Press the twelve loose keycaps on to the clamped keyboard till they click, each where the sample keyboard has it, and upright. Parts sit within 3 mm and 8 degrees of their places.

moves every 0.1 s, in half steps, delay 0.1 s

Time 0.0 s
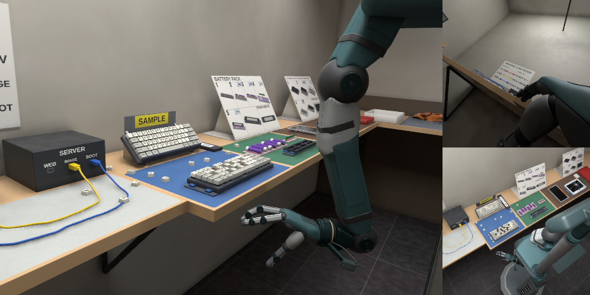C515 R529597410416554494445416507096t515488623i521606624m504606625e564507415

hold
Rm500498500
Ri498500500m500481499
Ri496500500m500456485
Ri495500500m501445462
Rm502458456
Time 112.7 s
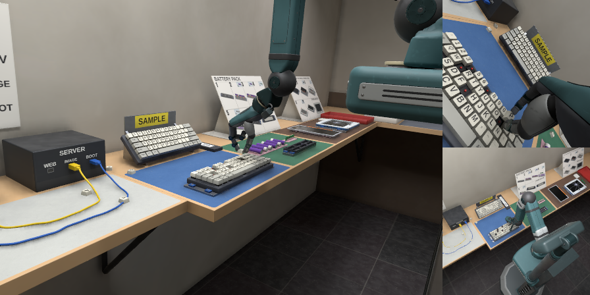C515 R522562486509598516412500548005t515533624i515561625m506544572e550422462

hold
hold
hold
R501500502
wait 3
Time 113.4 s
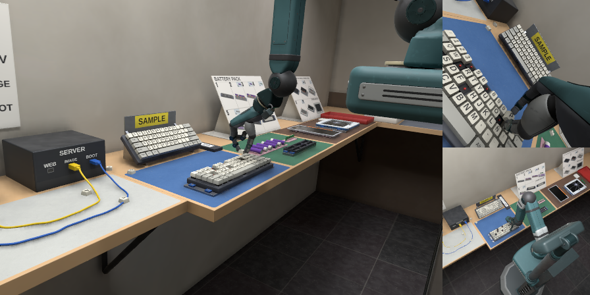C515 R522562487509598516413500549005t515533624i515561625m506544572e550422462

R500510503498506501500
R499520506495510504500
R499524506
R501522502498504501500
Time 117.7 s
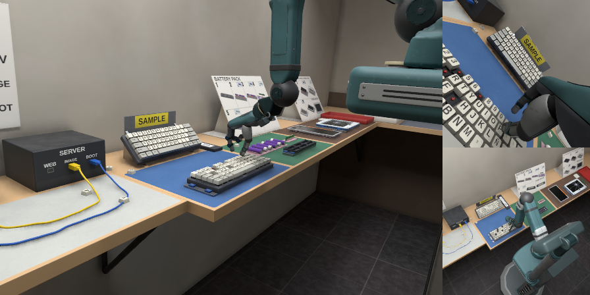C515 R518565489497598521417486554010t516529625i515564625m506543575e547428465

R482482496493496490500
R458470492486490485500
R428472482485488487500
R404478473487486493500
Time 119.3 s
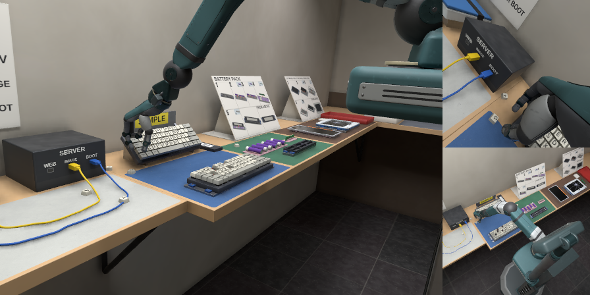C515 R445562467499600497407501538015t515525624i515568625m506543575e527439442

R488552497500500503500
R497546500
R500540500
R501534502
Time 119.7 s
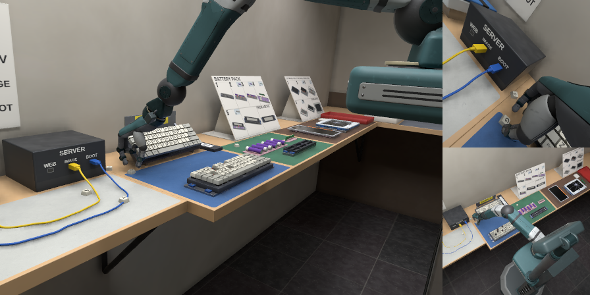C515 R443573466499600497407500537015t515525624i515568625m506543575e523450442

R501520502
hold
hold
R502500499t500504500i500497500
R502502499
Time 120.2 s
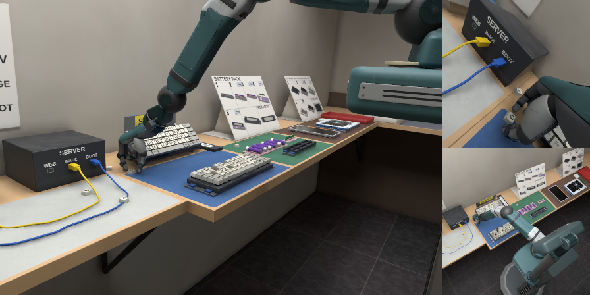C515 R443576466498600497407500538015t515525624i515568625m506543575e522454443

Ri500497500
Rt500503500i500497500
Rt500503500i500497500
Ri500496500
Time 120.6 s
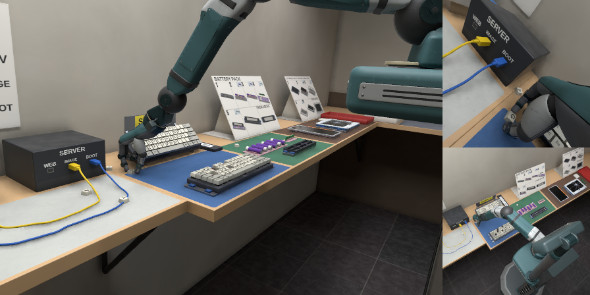C515 R443576466498600497407500538009t515530624i516565625m506543575e522454443

Rt500503500i500496500
R500494500t500503500i500496500
R503472500i500496500
R510446500t500501500i500499500m500500499
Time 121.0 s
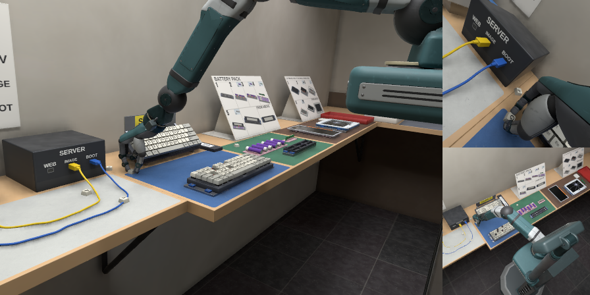C515 R443575466498600497407500538005t515533624i516561625m506543575e522453443

R532430498500502500500m500500498
R557436499499504498500
R577476499499506498500t500502499i500497499m500500498
R583522497
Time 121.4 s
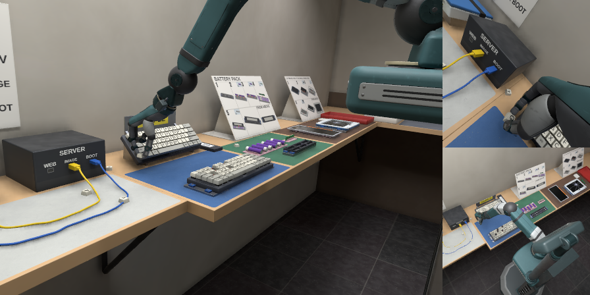C515 R450563466498600497408499539005t515532624i516561626m506543573e527439442

R562550498500504500500
R536556500t500502500i500498500
R516550501
R506538501502498499500
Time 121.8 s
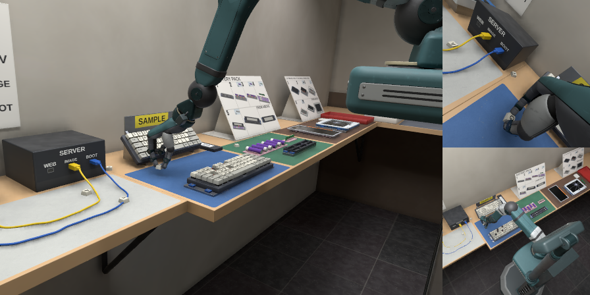C515 R463573465498600497409499542005t515532624i516560626m506543572e528440444

R502522499506490495500
R500508497515478493500
R499502496524466492500
R501502494530456493500
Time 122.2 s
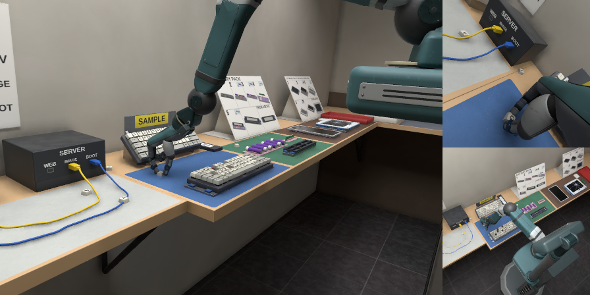C515 R464576465501600505405500531005t515532624i515560626m506543572e526444444

R500504493535452493500
R501504492538452496500
R504504492540454500500
R504506492541454504500
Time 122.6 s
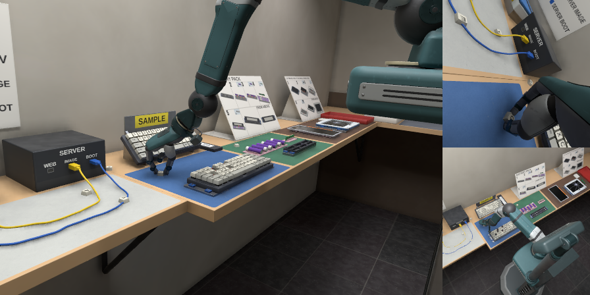C515 R464576465500596527400499501004t515532624i515560626m506543572e525444443

R504506492542458506500
R505506494540464510500
R506506495533474510500
R505504496523482507500
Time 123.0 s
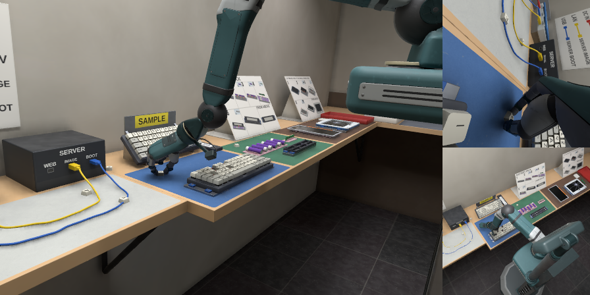C515 R464577465481582555405499468005t515532624i515560626m506543572e524446441

R502504499512490503500
hold
hold
R500500500
R500498500497502500500t500501500i500499500
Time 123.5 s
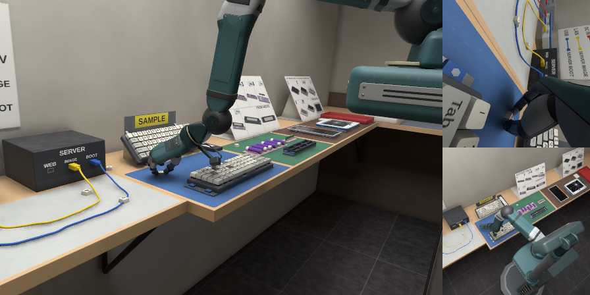C515 R464577465476576560408500462005t515532624i515560626m506543572e523449440

R498498501488510497500t500499500i500501500
R498496504476520491500t500497500i500503500
R495494506461534489500t500494500i499505500
R493492508450546491500t500492500i499509500m500500501
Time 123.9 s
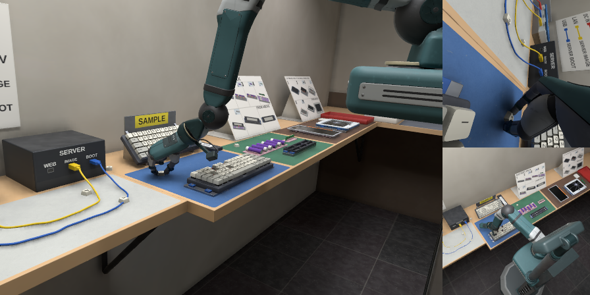C515 R464577465485585551404500472007t515530625i516562626m506543572e524447441

R494492509444560495500t500496500i499506500m500500502
R499494511442568499500i500503500
R501496512443574508500
R500498510447576516500
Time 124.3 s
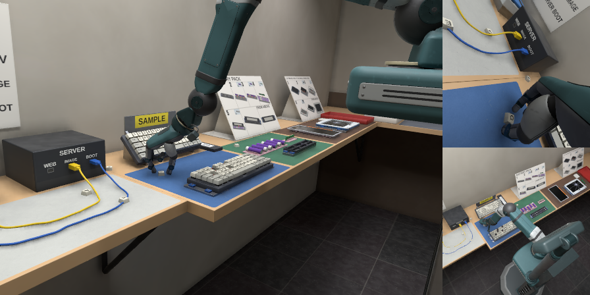C515 R464576465501598520401499511016t515525625i515568626m506543574e526443443

R504500509450576523500
R509502508452574529500
R510504507455570537500
R512506506458566544500
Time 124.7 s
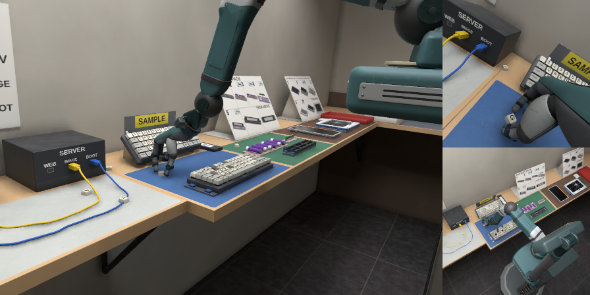C515 R464576466481596480427500568016t515525625i515568626m506543574e527444446

R514508505465556550500
R512510503472544549500
R508508501480530540500
R506506501486518528500
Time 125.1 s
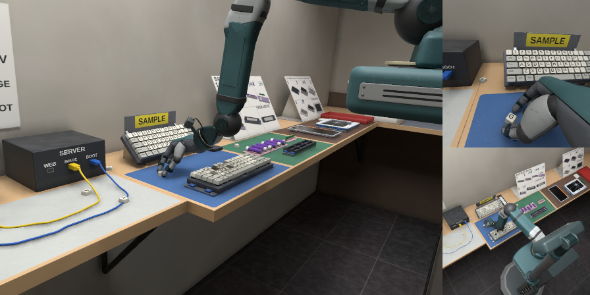C515 R465577466442577473457500590015t515525625i515568626m506543574e526451449

R503504500494510515500
hold
R500502500501500502500
Ri500500499
